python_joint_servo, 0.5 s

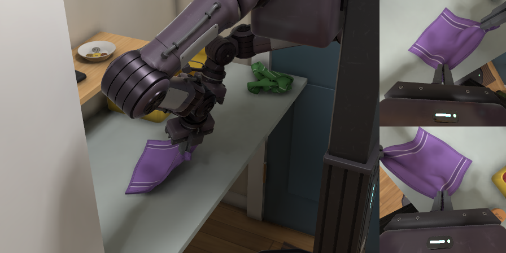R joints -18 11 -25 106 -30 -64 1, 335 -26 115, 19 29 -94, 83 -56 -1, 4. L joints 42 62 -106 123 -9 -46 72, 287 141 135, 32 -22 -92, -57 -82 -1, 4. Torso joints 886. Base. Camera -323 1167 995, 42 -72 -55, -88 -48 -3
right.servo_j([-0.306, 0.199, -0.431, 1.856, -0.520, -1.122, 0.018])
right.gripper.move(0.004)
left.servo_j([0.731, 1.087, -1.855, 2.148, -0.151, -0.804, 1.265])
left.gripper.move(0.004)
torso.move(0.886)
base.move(0.000, 0.000, 0.000)

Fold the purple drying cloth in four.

right.servo_j([-0.405, 0.150, -0.384, 2.085, -0.549, -1.343, 0.105])
right.gripper.move(0.005)
left.servo_j([0.868, 1.081, -1.676, 2.298, -0.755, -0.810, 1.677])
left.gripper.move(0.005)
base.move(0.000, 0.000, -0.001)
